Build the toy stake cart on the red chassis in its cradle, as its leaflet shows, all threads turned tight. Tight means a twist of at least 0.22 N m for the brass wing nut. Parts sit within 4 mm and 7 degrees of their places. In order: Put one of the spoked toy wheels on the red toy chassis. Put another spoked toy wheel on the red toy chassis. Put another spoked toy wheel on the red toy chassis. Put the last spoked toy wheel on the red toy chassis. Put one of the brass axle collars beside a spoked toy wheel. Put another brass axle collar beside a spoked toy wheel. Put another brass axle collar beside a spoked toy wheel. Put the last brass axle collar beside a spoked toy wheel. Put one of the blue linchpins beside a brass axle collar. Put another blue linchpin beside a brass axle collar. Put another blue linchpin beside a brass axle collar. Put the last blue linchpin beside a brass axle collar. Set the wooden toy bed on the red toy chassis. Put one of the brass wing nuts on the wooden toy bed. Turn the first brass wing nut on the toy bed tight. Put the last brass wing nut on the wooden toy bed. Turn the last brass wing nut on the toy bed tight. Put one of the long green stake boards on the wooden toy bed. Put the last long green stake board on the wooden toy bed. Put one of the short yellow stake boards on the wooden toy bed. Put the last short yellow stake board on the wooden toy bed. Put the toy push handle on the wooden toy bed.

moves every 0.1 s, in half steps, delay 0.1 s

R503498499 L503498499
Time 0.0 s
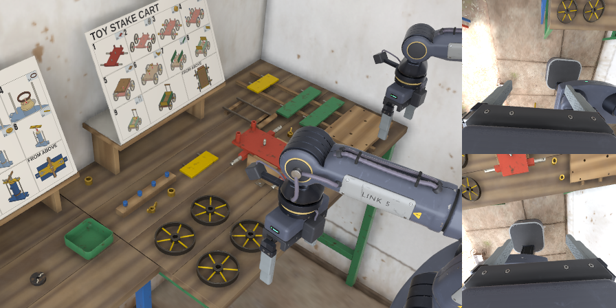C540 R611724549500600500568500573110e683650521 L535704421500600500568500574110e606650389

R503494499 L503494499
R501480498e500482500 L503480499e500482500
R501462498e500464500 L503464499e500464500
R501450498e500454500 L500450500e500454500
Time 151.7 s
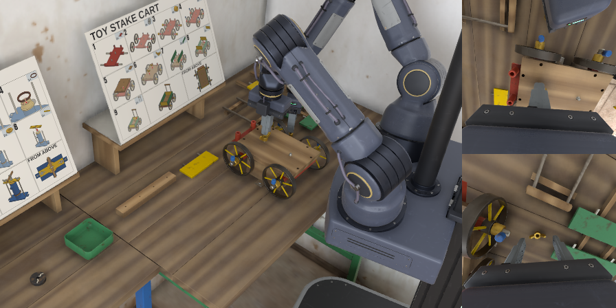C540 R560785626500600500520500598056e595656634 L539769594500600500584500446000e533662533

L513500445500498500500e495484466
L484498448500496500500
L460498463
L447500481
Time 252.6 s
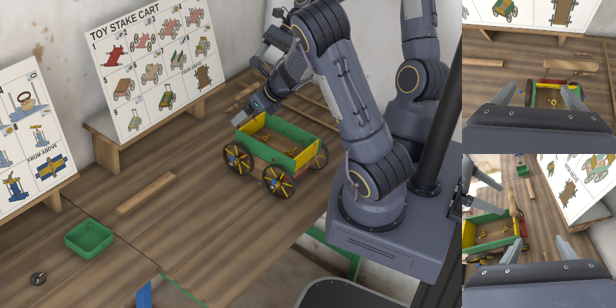C540 R533740632446571454435500576070e625651642 L520746582456582535564501577093e549640512

R461508563500500500500 L449480397
R465510541 L450480395
R477508524 L453480399
R487504512 L457482406
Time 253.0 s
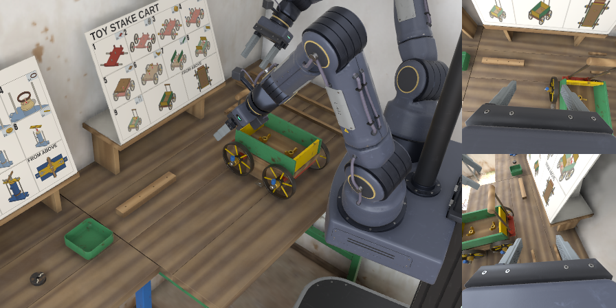C540 R526741644447571454435500576070e620657647 L510742561456583535564501577093e553636493

L465484424
L474488446
L483492464
L492496480
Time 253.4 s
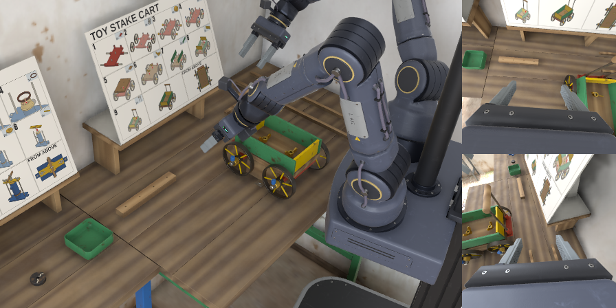C540 R525742645447571454435500576070e618658648 L503740546456583535563501577093e559635481

L499498491
hold
L501498498
hold
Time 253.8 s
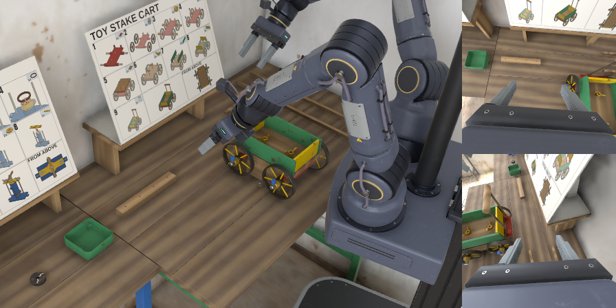C540 R525742645446571454435500576070e618658648 L502739545456583535563501577093e559635479

hold
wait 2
L503500499
L504502499
hold
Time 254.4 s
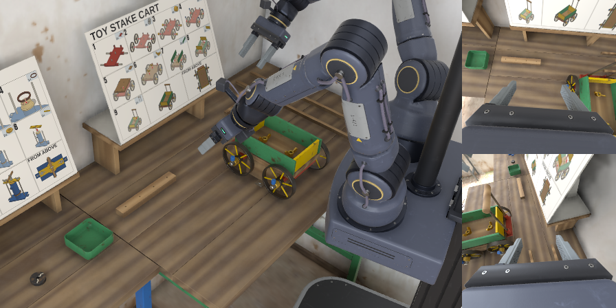C540 R525742645446571454435500576070e618658648 L502739545456583535563502577093e559635479

hold
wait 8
L501498498
hold
hold
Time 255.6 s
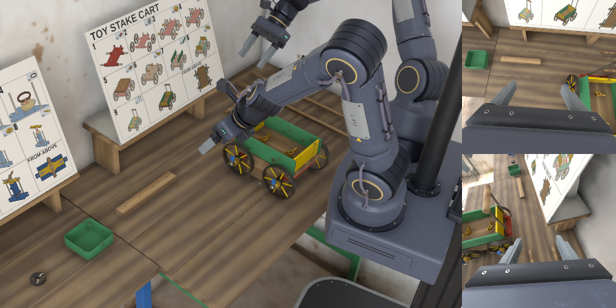C540 R525742645446571454435500576070e618658648 L502739545456583535564502577093e559635479

hold
hold
hold
hold
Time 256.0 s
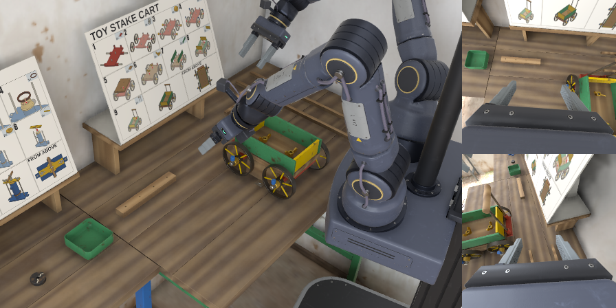C540 R525742645446571454435500576070e618658648 L502739545456583535563502577093e559635479

done
